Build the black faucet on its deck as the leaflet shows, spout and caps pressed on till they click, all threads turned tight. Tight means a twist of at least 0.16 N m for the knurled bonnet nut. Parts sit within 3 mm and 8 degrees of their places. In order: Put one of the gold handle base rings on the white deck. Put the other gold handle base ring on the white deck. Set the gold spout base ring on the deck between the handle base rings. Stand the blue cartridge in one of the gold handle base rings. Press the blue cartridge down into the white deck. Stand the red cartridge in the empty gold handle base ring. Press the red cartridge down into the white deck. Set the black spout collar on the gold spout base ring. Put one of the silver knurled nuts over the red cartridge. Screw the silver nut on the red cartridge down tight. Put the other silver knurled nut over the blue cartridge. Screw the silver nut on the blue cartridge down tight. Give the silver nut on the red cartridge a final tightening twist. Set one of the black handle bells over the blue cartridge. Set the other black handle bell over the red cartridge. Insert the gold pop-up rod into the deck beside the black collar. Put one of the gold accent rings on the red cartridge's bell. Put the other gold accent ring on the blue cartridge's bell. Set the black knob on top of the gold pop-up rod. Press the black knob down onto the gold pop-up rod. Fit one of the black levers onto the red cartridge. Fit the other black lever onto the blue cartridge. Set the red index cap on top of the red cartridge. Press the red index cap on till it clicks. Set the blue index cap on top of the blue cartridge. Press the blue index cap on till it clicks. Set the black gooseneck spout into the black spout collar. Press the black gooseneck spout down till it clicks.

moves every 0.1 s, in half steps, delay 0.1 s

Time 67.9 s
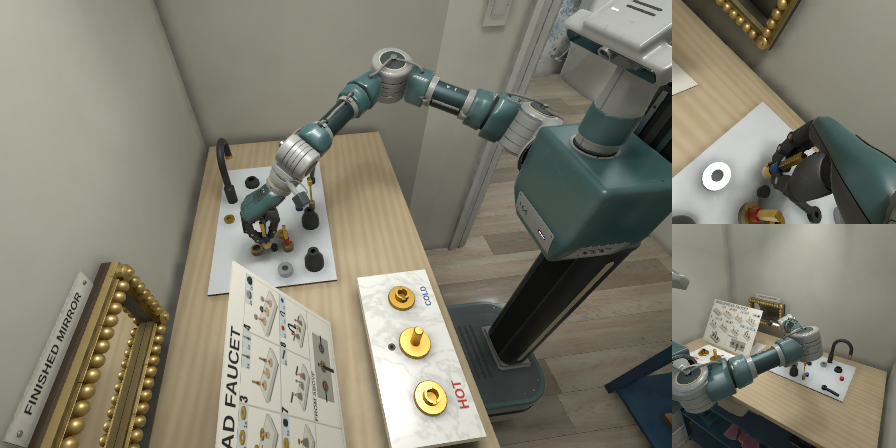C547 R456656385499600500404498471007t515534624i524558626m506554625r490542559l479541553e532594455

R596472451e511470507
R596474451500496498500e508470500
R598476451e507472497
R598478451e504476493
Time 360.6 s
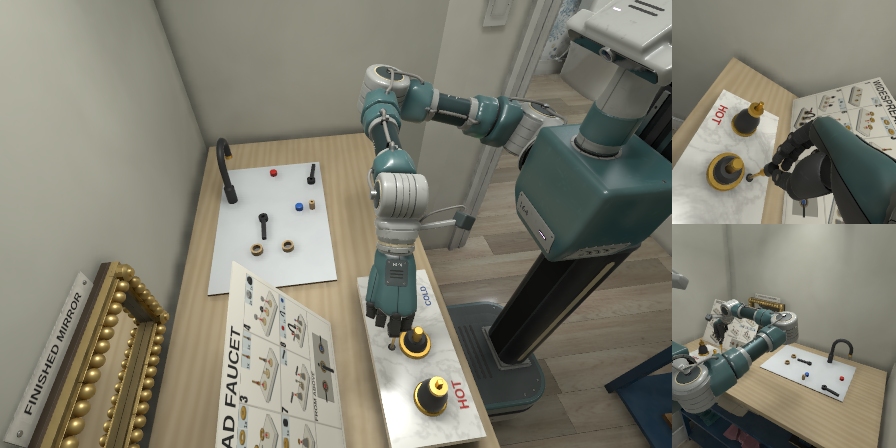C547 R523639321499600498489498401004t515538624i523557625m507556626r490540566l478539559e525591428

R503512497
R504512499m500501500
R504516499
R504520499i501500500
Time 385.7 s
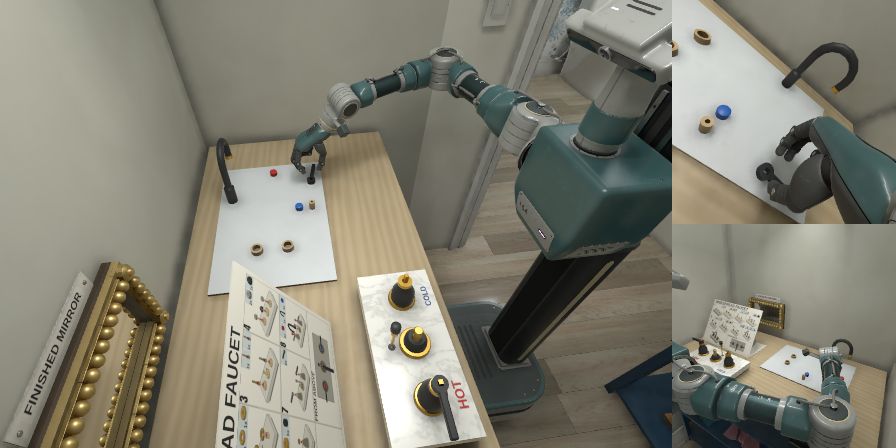C547 R479664459499600499401499485033t515523624i524570625m507571625r490541566l479539560e578609499

hold
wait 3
R501498494
hold
hold
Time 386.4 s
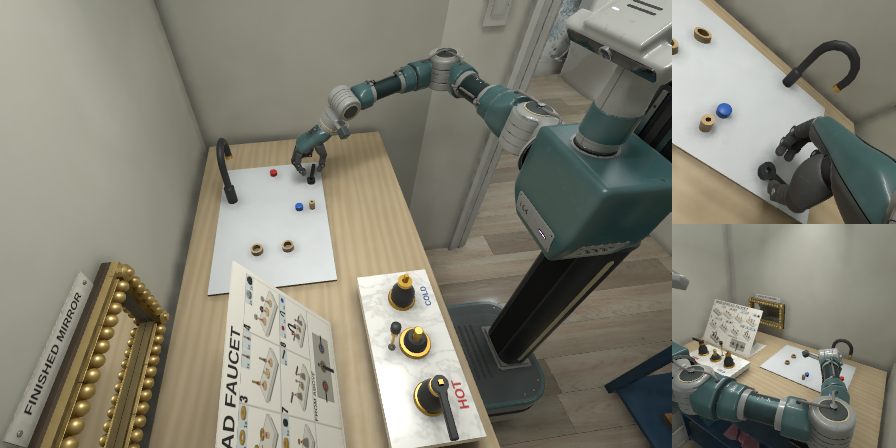C547 R479665459499600499401499485033t515523624i524570625m507571625r490541566l479539560e578609499

hold
R500510498
R500524500
R500532500500498500500
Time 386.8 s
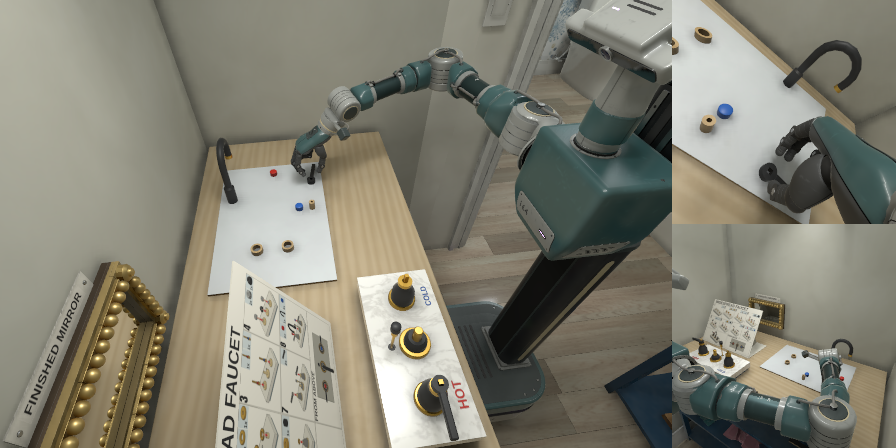C547 R479666459499600499401499485033t515523624i524570625m507571625r490541566l479539560e577609499

R502532500
R502526499
R502518499
R502508499
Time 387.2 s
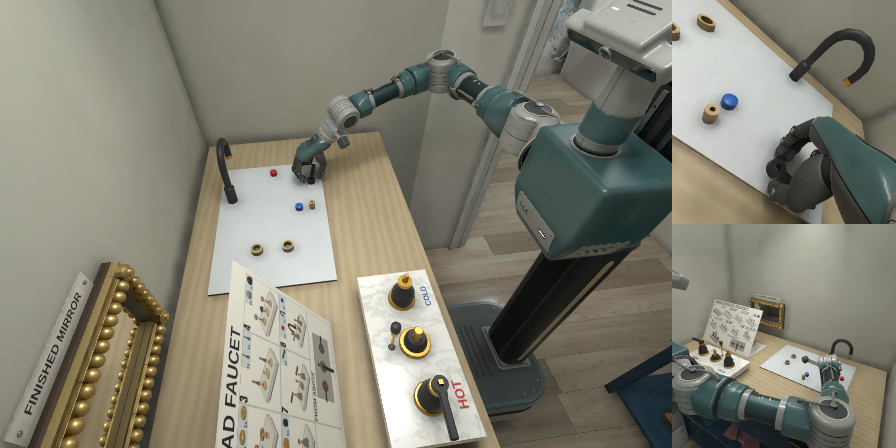C547 R479672459499600499401499484033t515523624i524570625m507571625r490541566l479539560e577611498

R502502499
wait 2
Rt500504500i500496500m500495500
hold
Ri500496500m500495500
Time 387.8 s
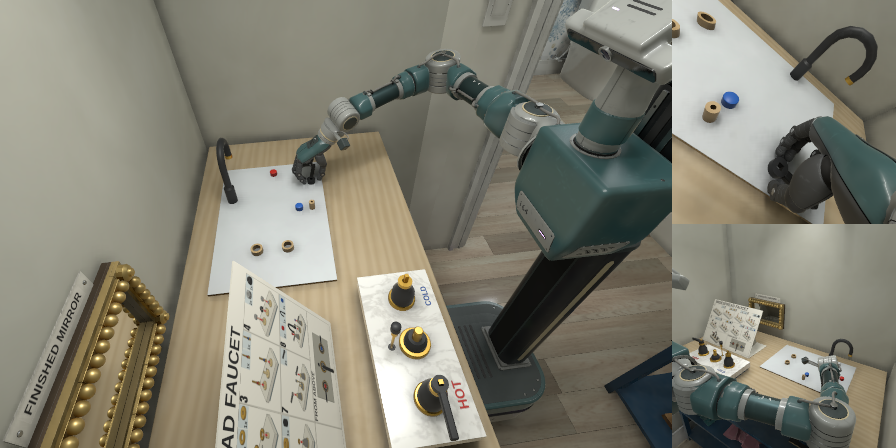C547 R479673459499600499401499484031t515524624i524569625m507570625r490541566l479539560e576611498

Rt500503500i500496500m500495500
Rt500503500i500496500m500495500
Rt500503500i500495500m500495500
Rt500501500i500499500m500499500
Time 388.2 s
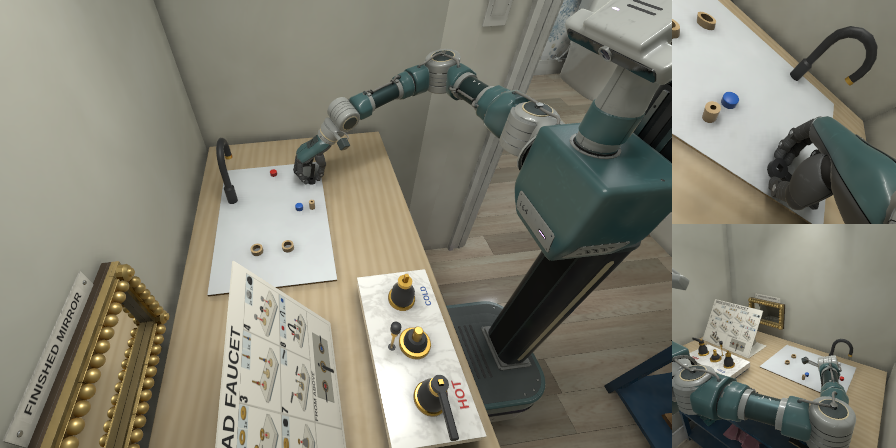C547 R479673459499600499401499484022t515527624i524564625m507563626r490541566l479539560e576611498

Rt501510498i499496499m499496498r500500499l500500499
Rt502520494i498492497m499492496r500500497l500500497
Rt502526491i498489496m499489495l501500497
Rt502524491i498488495r500500497
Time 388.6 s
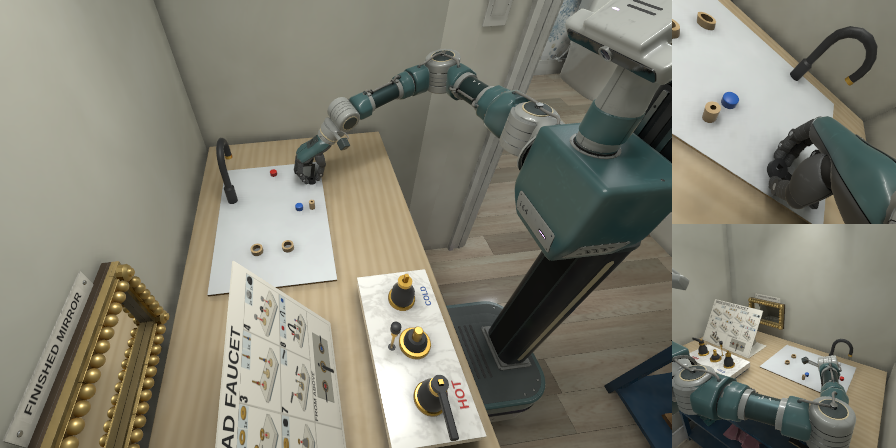C547 R479673459499600499401499484019t515529624i524563625m506562625r490540565l479539558e576611498

Rt502524491i498486495m500488495r500500497l501501497
Rt502523492
Rr500500497l500500498
Rr499500497l500500498
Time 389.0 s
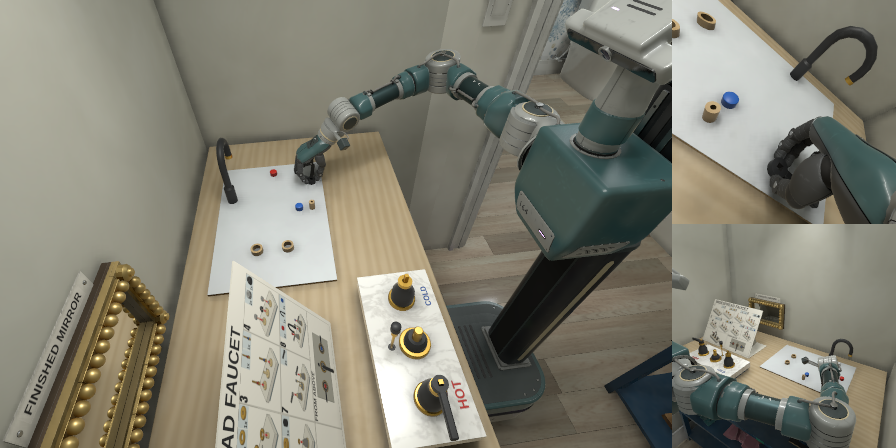C547 R479673459499600499401499484017t515530624i524563625m506561625r491540561l479540555e576611498

R503490495
R507476489
R515462473502498500500r500501498l500501499
R527454447
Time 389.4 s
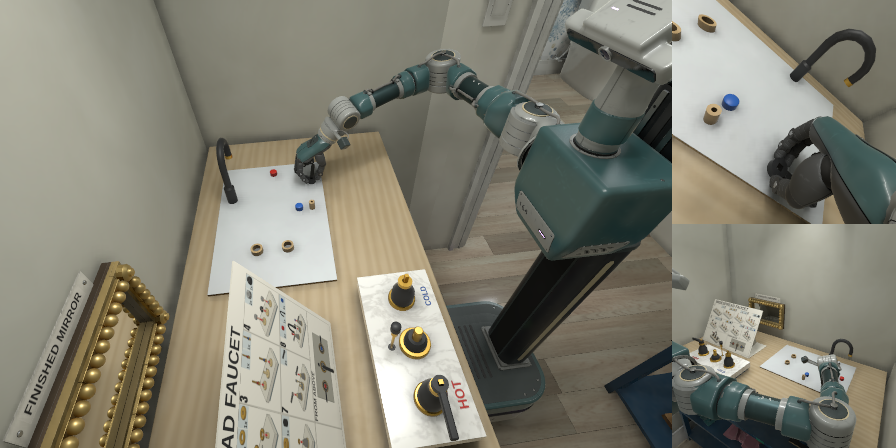C547 R479671458499600499401499484017t515530624i524563625m507561625r490540558l479540553e577611498

R537452422500496500500
R544454410500496500500r500501499l500501499
R547458406500494500500
R547460404e480482489
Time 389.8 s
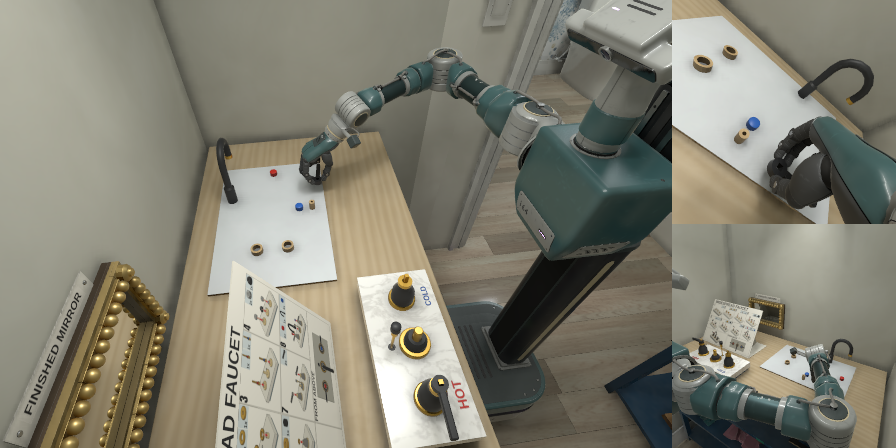C547 R485662445499600500402499482017t515530624i524563625m507561625r490541557l478541552e576609498

R547464404500496500500r500501499e472480487
R548464402500496500500e463480481
R548466402500494498500
R547466404
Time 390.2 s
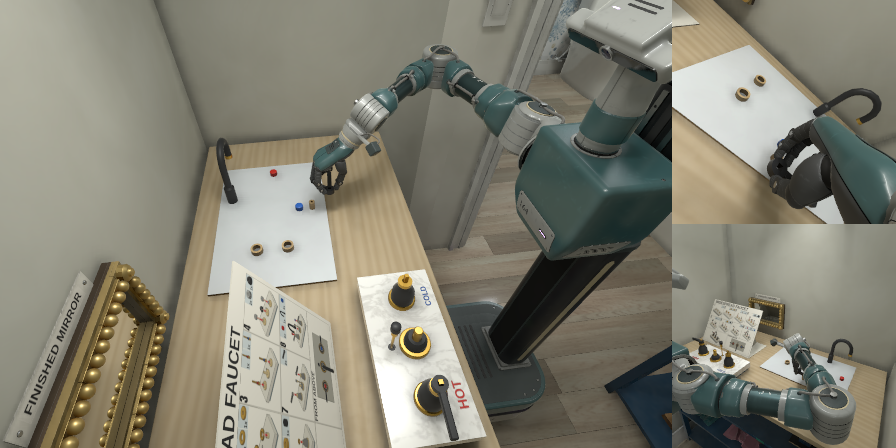C547 R494655425498600499402498479017t515530624i524563625m507561625r490542556l478542551e571606496

R547466404500496500500
R548466402500496500500
R548466402500494500500e439470453
R546466402500494500500e437464444
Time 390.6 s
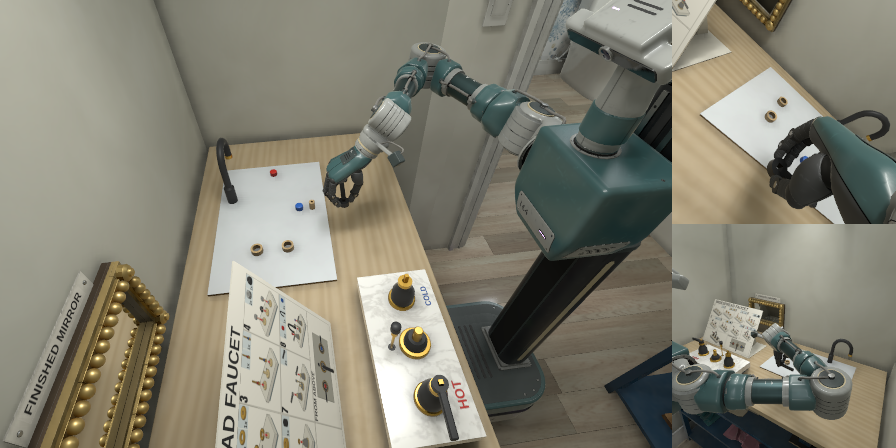C547 R504648406499600499403498476017t515530624i524563625m507561625r490542556l478542551e559602489

R548466402e437462438
R548466402500496500500e436464430
R547468404500496500500e440462422
R547468404500494500500
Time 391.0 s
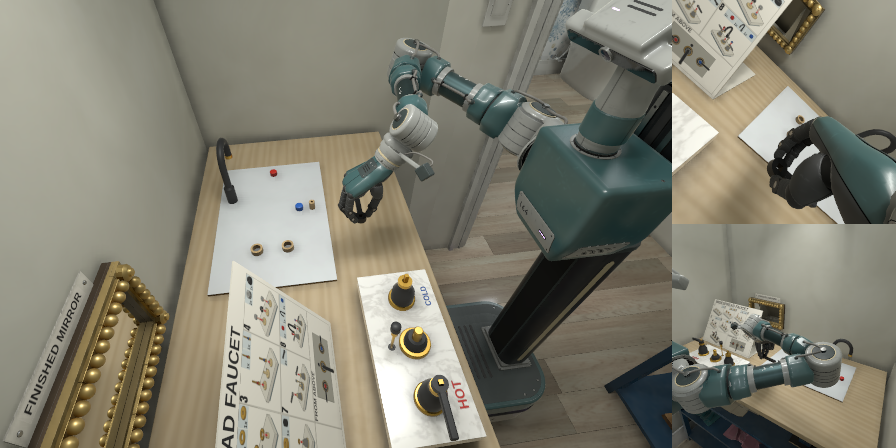C547 R513641386498600499404498473017t515530624i524563625m507561625r490542556l478542551e546594475

R548470402
R548470400500496500500
R548476402500496500500e463460397
R545480406500494500500
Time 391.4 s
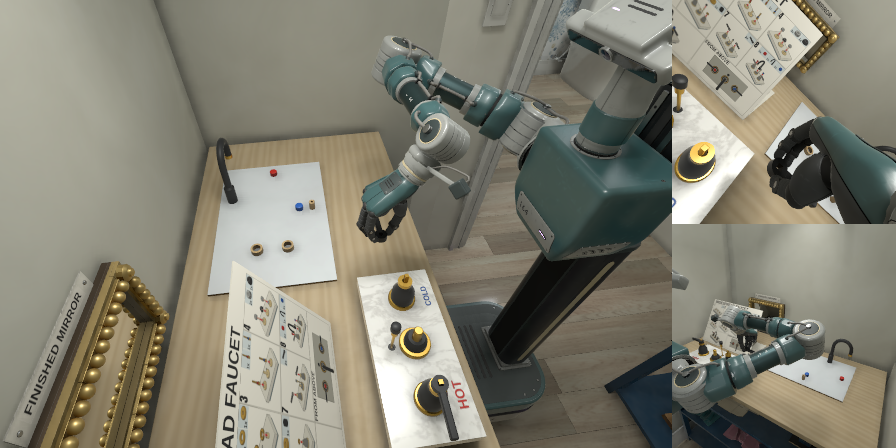C547 R522635366499600499405498470017t515530624i524563625m507561625r490542556l478542551e535587456

R539490421
R527504445500498500500
R518510469500498500500
hold
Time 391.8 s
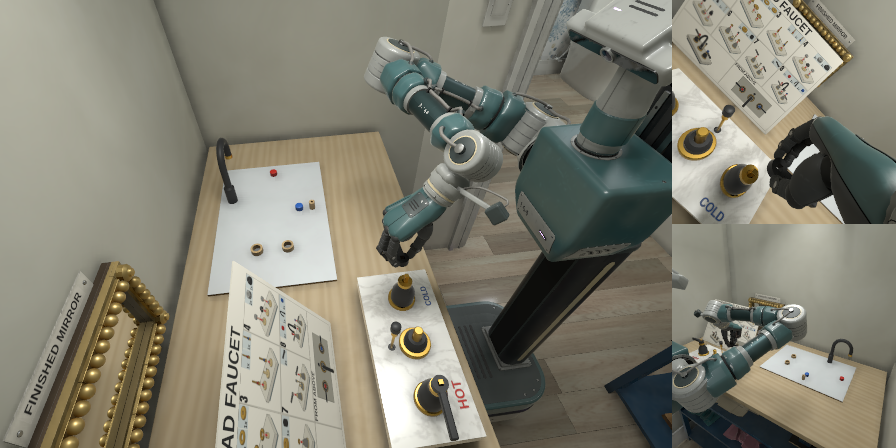C547 R530633350499600499406499467017t515530624i524563625m507561625r490542556l478542551e530581438

hold
hold
hold
hold
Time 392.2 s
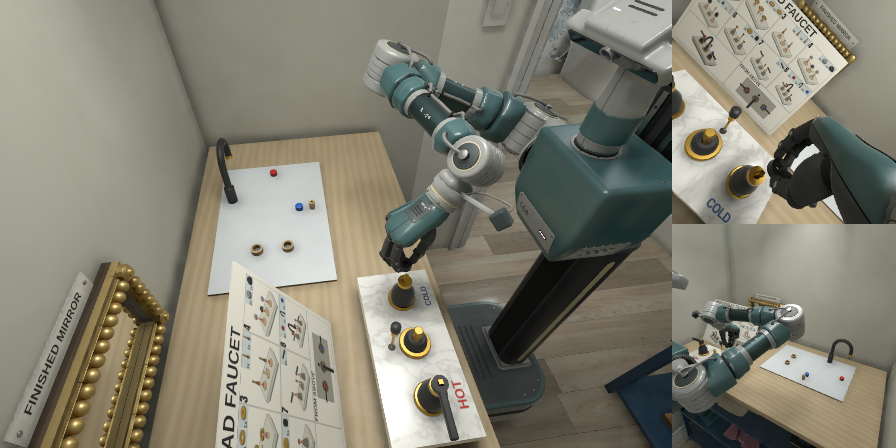C547 R531634349499600499406499467017t515530624i524563625m507561625r490542556l478542551e530582436

R500502498
hold
R502500499
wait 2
R510510494503506503500
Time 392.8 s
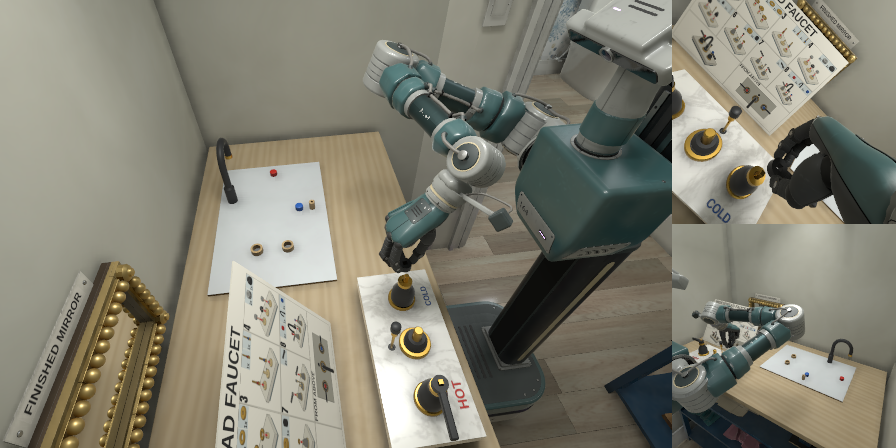C547 R530634349499600499406499467017t515530624i524563625m507561625r490542556l478542551e529582436

R517522490505510505500
R515526489505508505500
R510524494501504502500
R504520501
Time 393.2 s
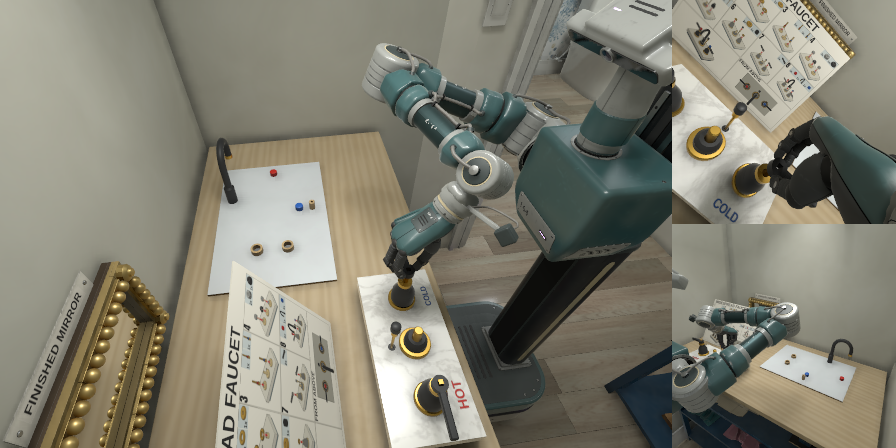C547 R532638347496600502404497471017t515530624i524563625m507561625r490542556l478542551e529582431

R502516500
hold
hold
hold
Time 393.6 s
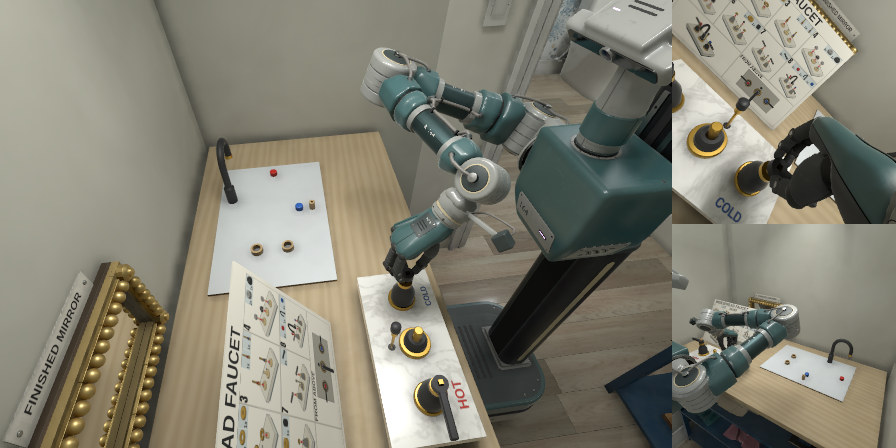C547 R533641347496600502404497471017t515530624i524563625m507561625r490542556l478542551e528583430

hold
R502510499501500502500
R502520499503498503500
R502522499
R502514499
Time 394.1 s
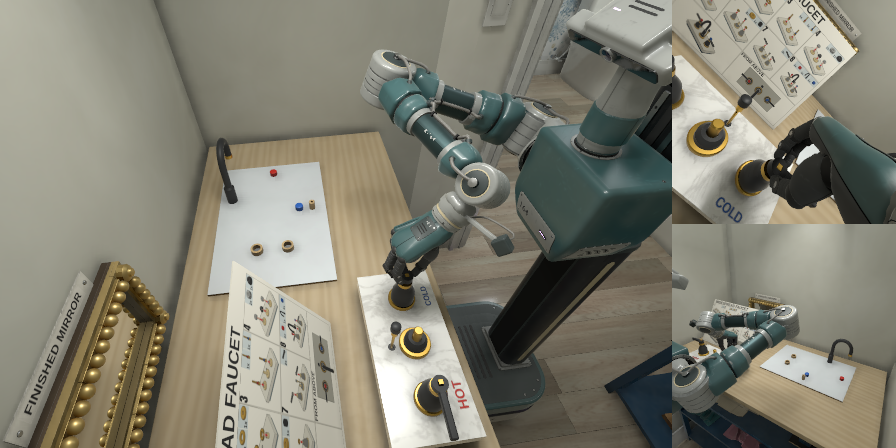C547 R532644347495600503404496471017t515530624i524563625m507561625r490542556l478542551e527584429

R502508499
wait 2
Rt501512497i499493499m499494498
Rt501500500i500499500m500499500
Rt500499500i500501500m500501500
Rt500499500i500502500m501502500
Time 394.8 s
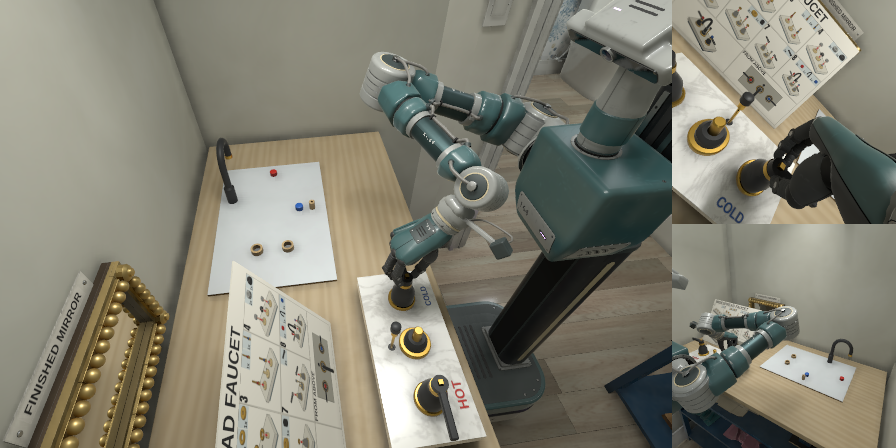C547 R532645347495600503404496471019t515529624i524564626m506562625r490542556l478542551e527585429

Rt500499500i500502500m500502500
Rt500498500i500503500m500503500
Rt500495500i500505500m500508500r500500503l500499501
Ri500504500m500506500r500499504l501498505
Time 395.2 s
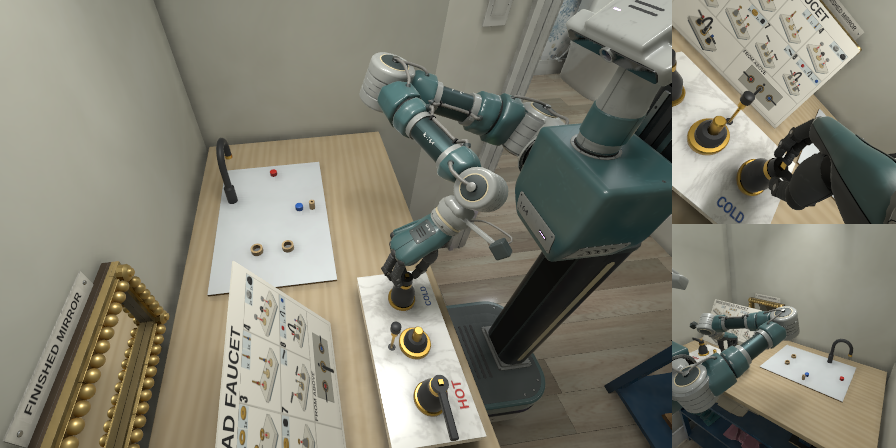C547 R532645347495600503404496471024t515527624i524566626m507564626r490542556l478542551e527585429

Rt500498500r500498507l500499504
Rl500499503
R502492499r500500504l500500502
R502478499r500500502e507480504
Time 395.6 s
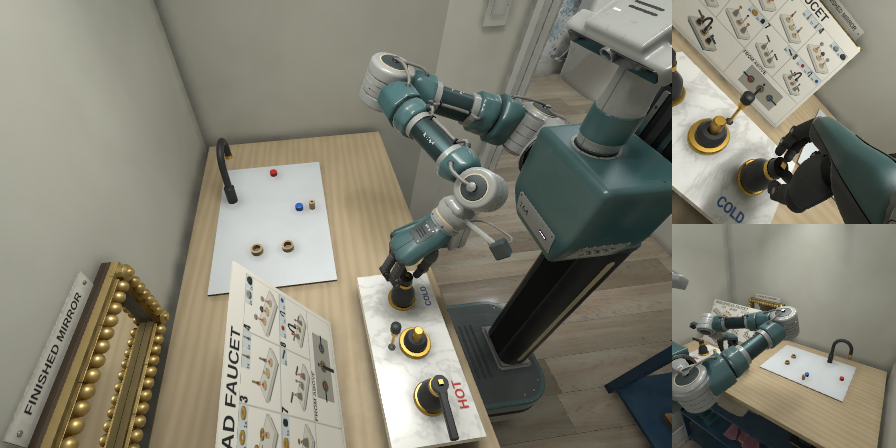C547 R532645347495600503404496471032t515523624i524570626m507570626r490540562l478540555e527585429

R497466505r500500502l500500502e508480516
R490466518e510484535
R472476541r500500502l500500502
R455488568
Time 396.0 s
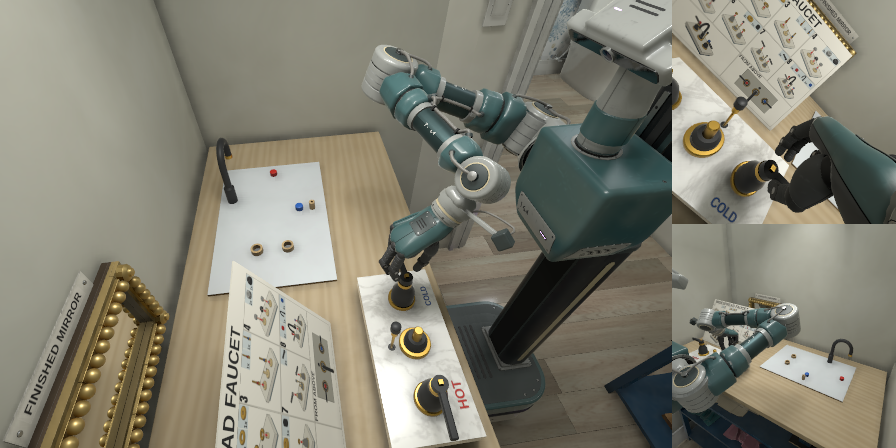C547 R531640349495600503405496471032t515523624i524570626m507570626r490540565l478540558e529582432

R443500585498500500500l501500501
R437508594l501499501
R437512594e545534615
R437514592500500500500e551532605
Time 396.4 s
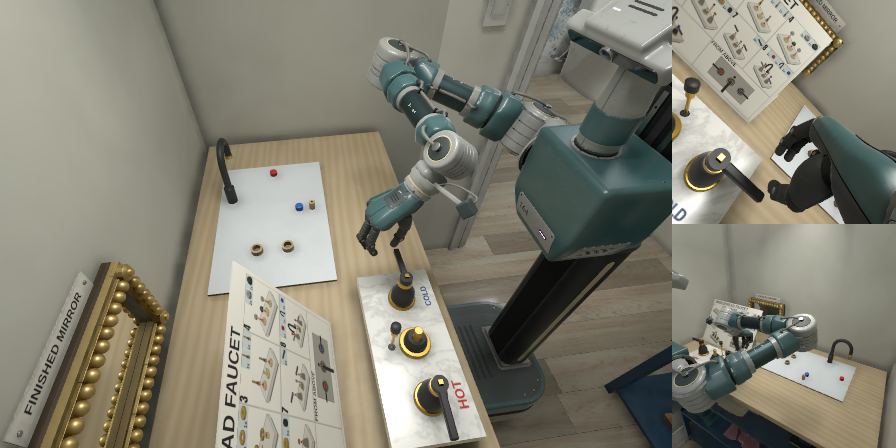C547 R520639365496600502404496471032t515523624i524570626m507570626r490541566l479539559e534587453

R437516592e556534595
R435518592e557540589
R435518594500500500500e559538580
R437518594e558532567
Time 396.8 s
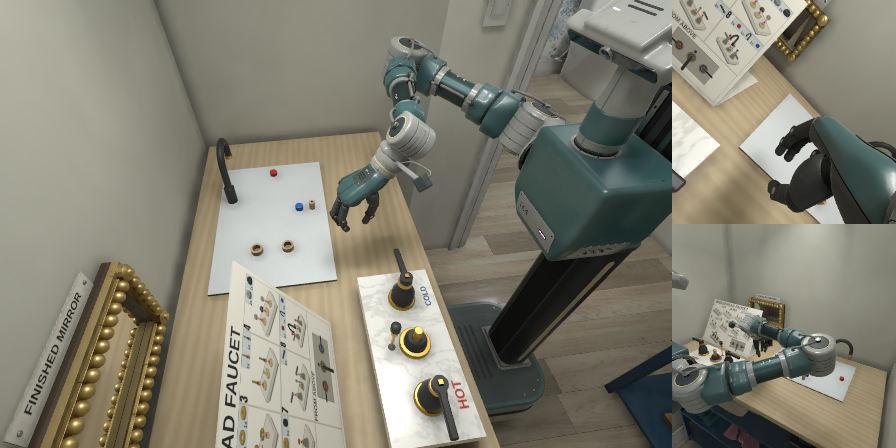C547 R507643385496600502404496471032t515523624i524570626m507570626r490540566l479539560e544594473

R437516592498500500500e557526556
R435516592
R435518592
R437518594500500500500
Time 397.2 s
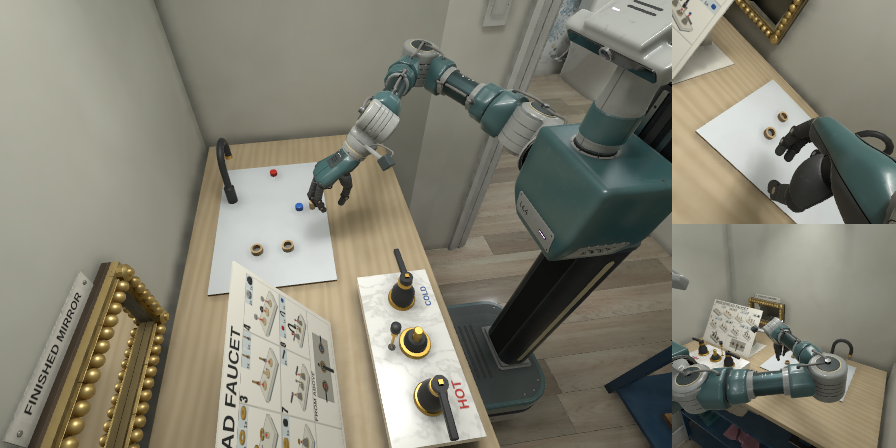C547 R493646404496600501405497470032t515523624i524570626m507570626r490540566l479539560e556599485

R437516594
R435516592500500500500
R435516592e514504510
R435518592500500500500
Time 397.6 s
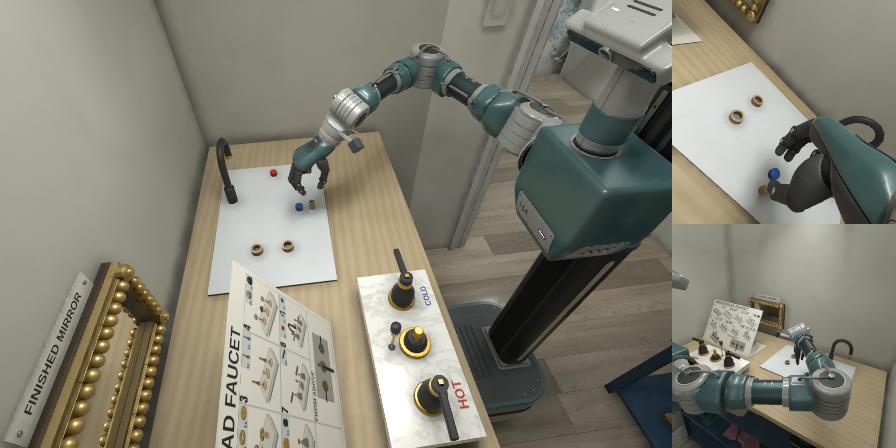C547 R480650424497600501405497470032t515523624i524570626m507570626r490540566l479539560e562604490

R437516594
R437520594498500500500
R435520592
R436522590
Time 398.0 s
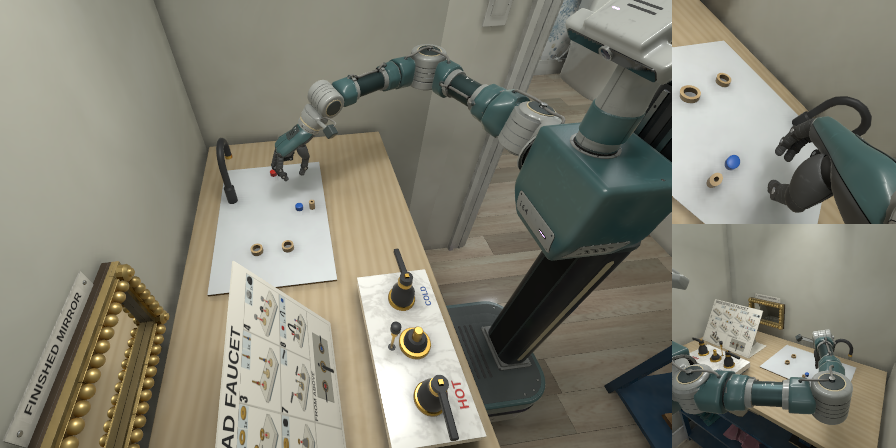C547 R466654444498600500405498470032t515523624i524570626m507570626r490540566l479539560e562605491

R438524588
R441528585500500500500
R452530571
R468532548e472514479
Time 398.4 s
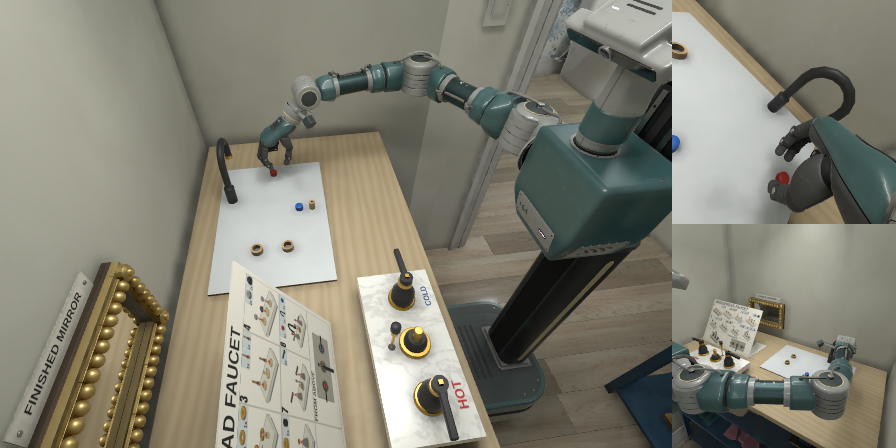C547 R453660463498600499405498470032t515523624i524570626m507570626r490540566l479539560e557608487

R484524525e483510486
R496510509e491504494
hold
hold
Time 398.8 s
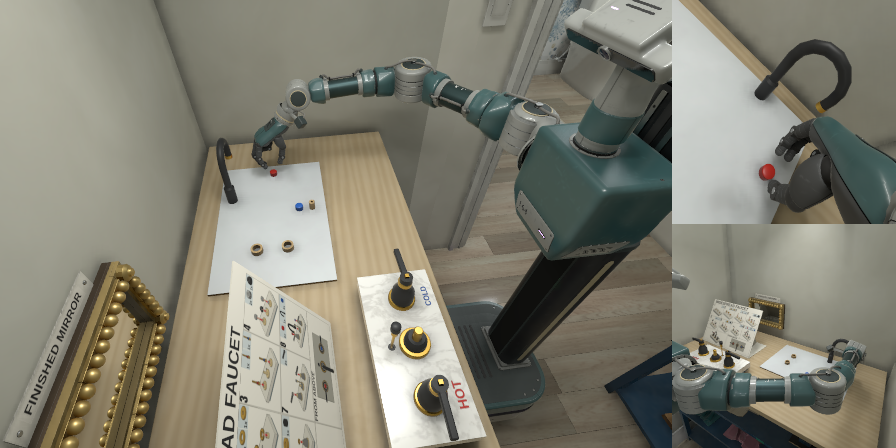C547 R448665470498600499405498470032t515523624i524570626m507570626r490540566l479539560e553610484

hold
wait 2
R503496497
hold
R502496499
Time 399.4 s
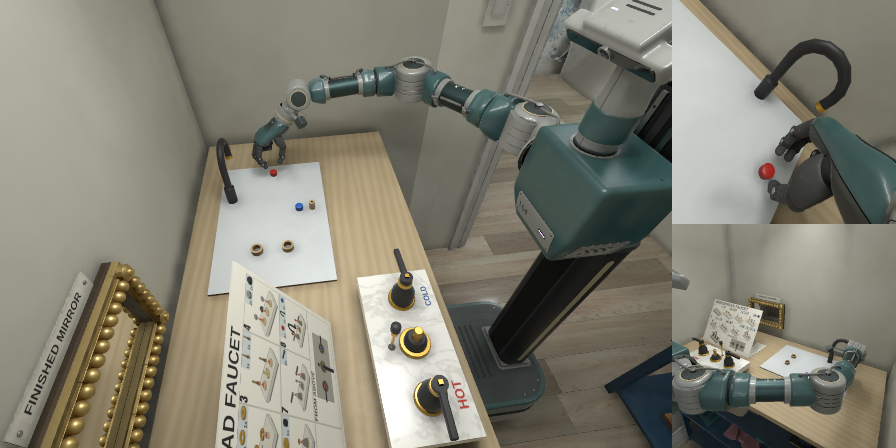C547 R448665470498600499404498470032t515523624i524570626m507570626r490540566l479539560e553610484

hold
hold
R503512497t500501500i500499500m500499500
R500524498t500505499i499496499m499497499r500500499
R500532498t500501500i500499500m500499500
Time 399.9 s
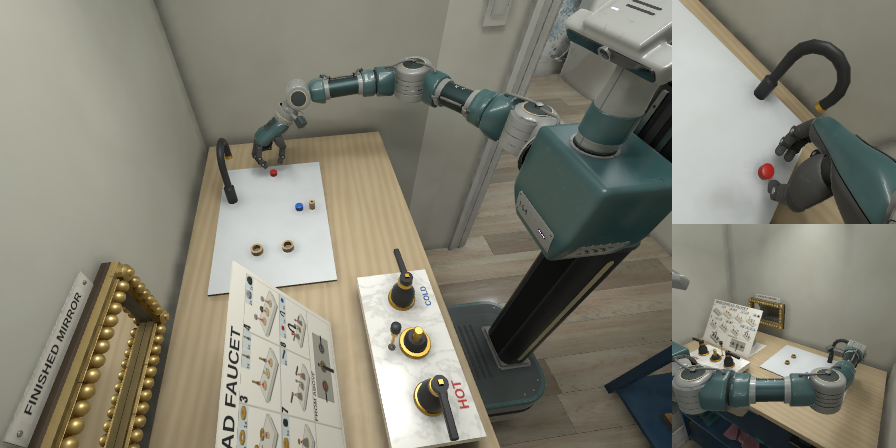C547 R448665470498600499404498470032t515524624i524570626m507570626r490540566l479539560e553610484

R500532498
R503526497
R503520497
hold
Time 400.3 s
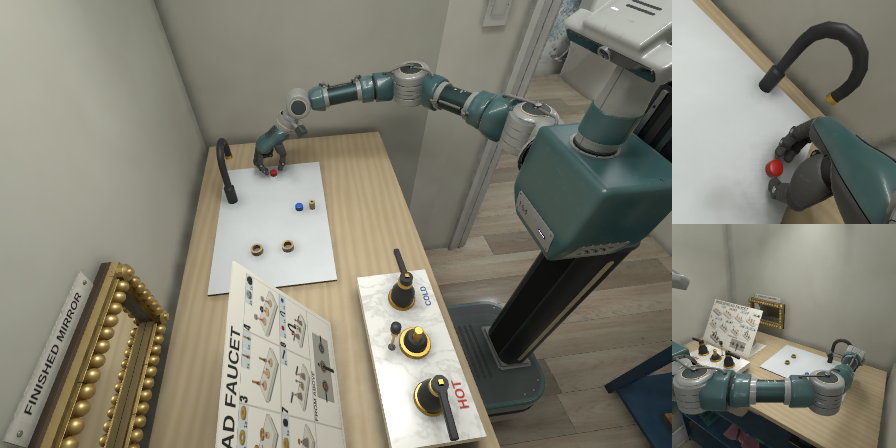C547 R448672470498600500404498470029t515525624i524569626m507569625r490540566l479539560e552613484

hold
hold
Rt500501500i500497500m500497500
Rt500504500i500494500m500494500
hold
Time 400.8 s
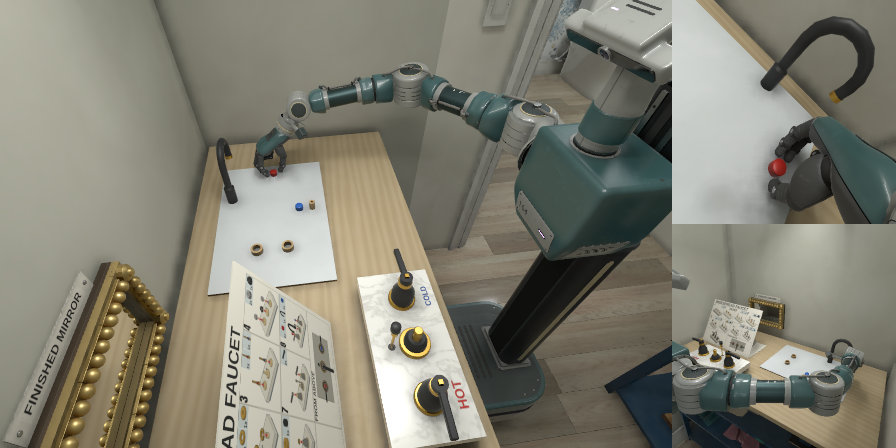C547 R448673470498600500404498470029t515525624i524568626m507569626r490540566l479539560e552613483

Rt500504501i500494500m500494500
Rt500503501i500494500m500494500
Rt500501500i500496500m500494500
Rt500499499i499500499m500497499
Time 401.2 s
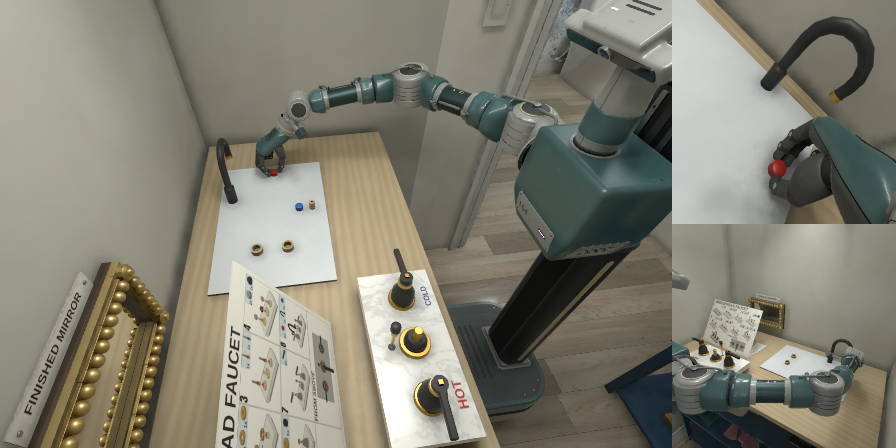C547 R448673470498600500404498470018t515528625i524562626m507561626r490540566l479539560e552613483

Rt501508498i499497499
Rt501511498i499496499r500500497l500500498
Rt501508498i500497499
Rt500506499i499496499r500500497l501500497
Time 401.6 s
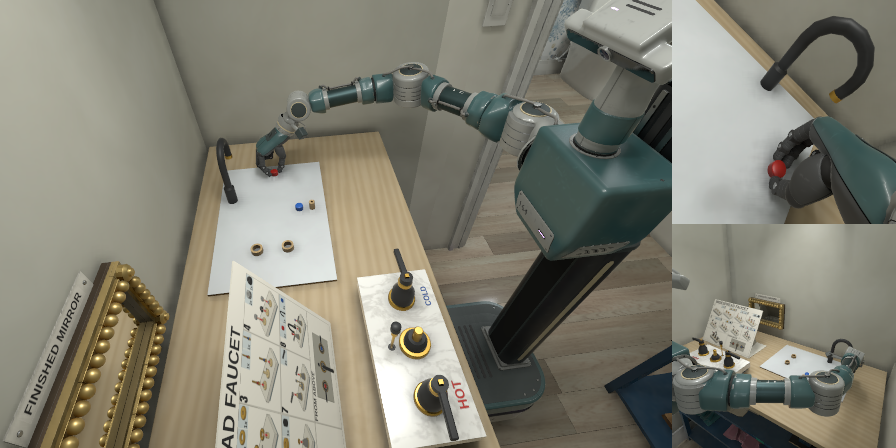C547 R448673470498600500404498471017t515529625i524561626m507560626r490540565l479539559e552613483

Rm499497499r500501498l500501498
Rr499501498
R505496497
R506484491
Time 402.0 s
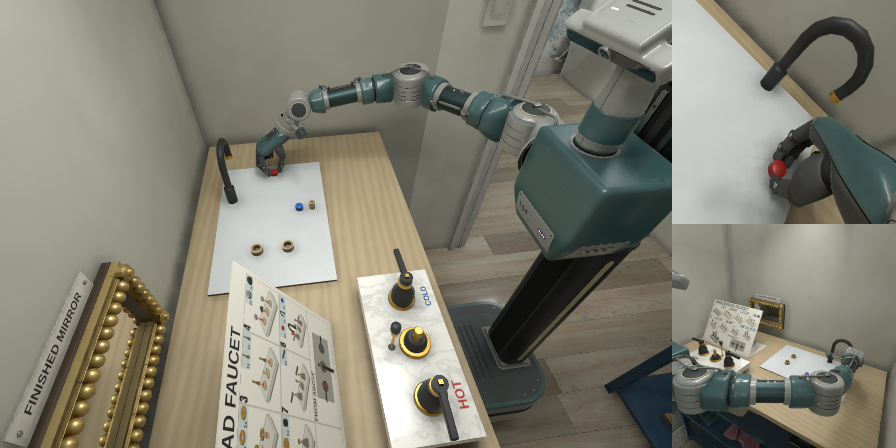C547 R448673470498600500404498470017t514529625i524561626m506560626r490541562l479539556e552613483

R513470480t501507499m500498499r500500499l500501499
R526458453500498500500
R540456427t501507498
R551460407500496500500l501500499e519476515
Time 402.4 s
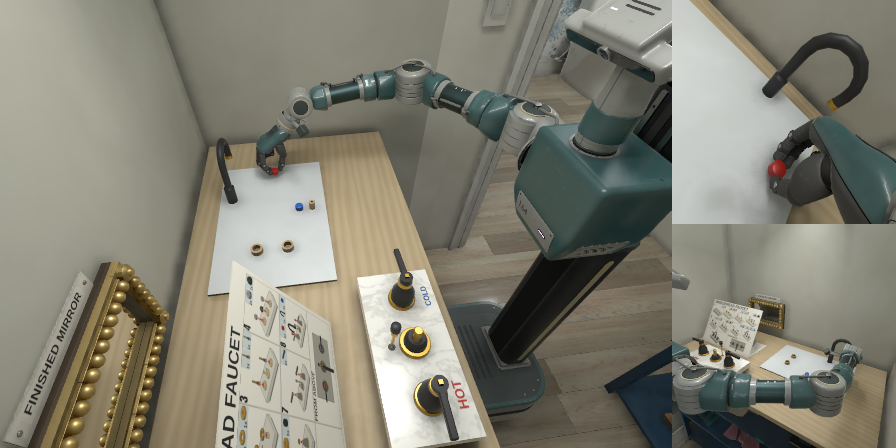C547 R450668466498600499405498470016t514529625i524561626m506560625r490541561l478540555e554611485

R554464400500496500500t501507498i499495499r500500499e518474512
R555470398500494500500m500497499
R555472398l500500499
R555474398500496498500r500501499
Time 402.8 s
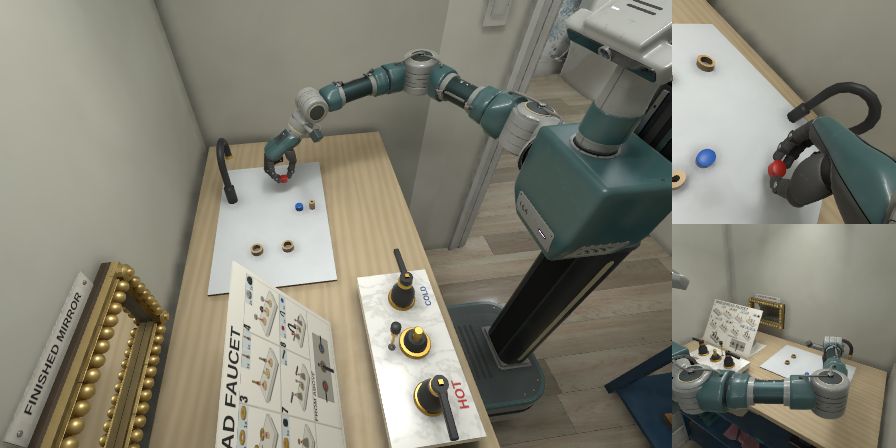C547 R460661446498600499406498467016t514530624i524561626m506560625r490541560l479540554e558606488

R555474396500496498500
R556476394500494500500
R555476396500494500500e483484486
R555476396e476482480
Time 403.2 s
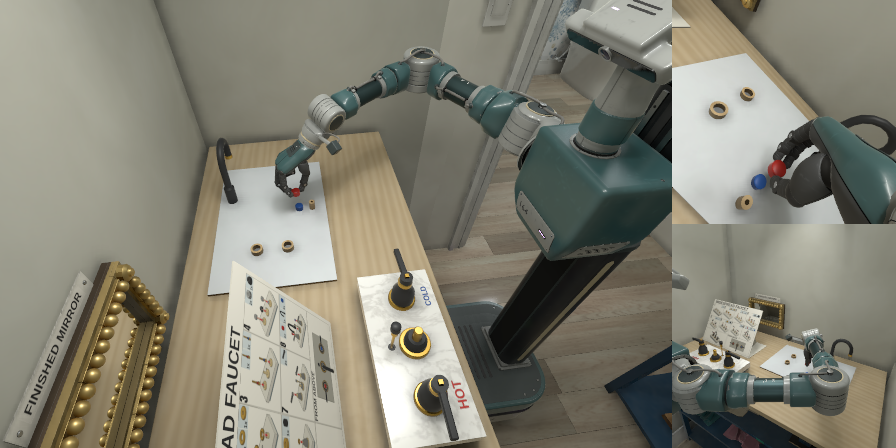C547 R471656425498600500407498464016t514530624i524561626m506560625r490542559l478540554e557605487

R555476396500496500500e470480472
R555476396500496500500
R557476398500494500500
R555476396
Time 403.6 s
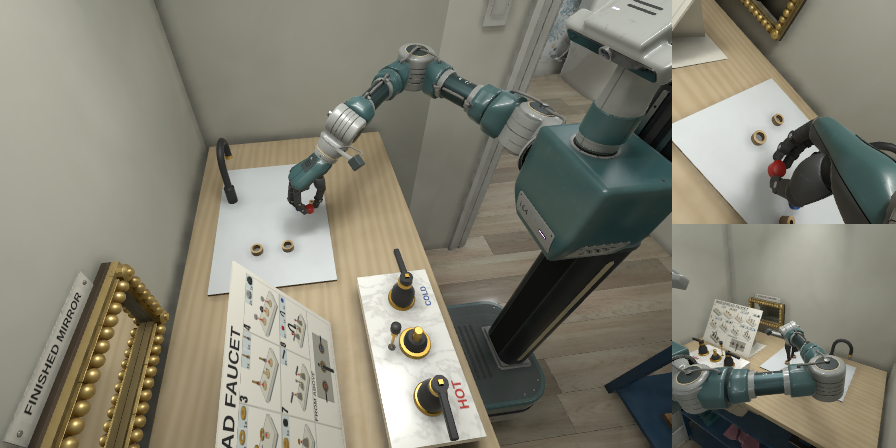C547 R482652404498600500408498462016t514530624i524561626m506560625r490542559l478540554e551600482

R555476396500496500500e457474449
R555476396500496498500
R555476398500494500500
R555476398498494500500
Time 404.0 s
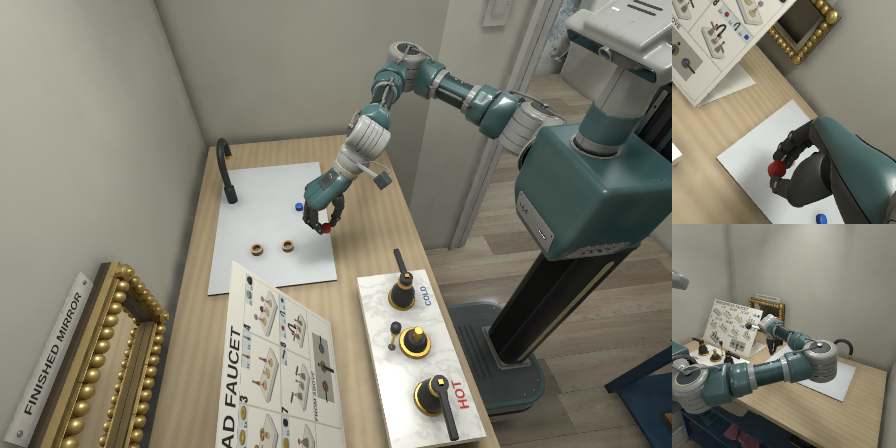C547 R493647383498600500409498459016t514530624i524561626m506560625r490542559l478540554e542596472

R555476396e459470422
R555476396500496500500
R555476396502494500500
R555476398
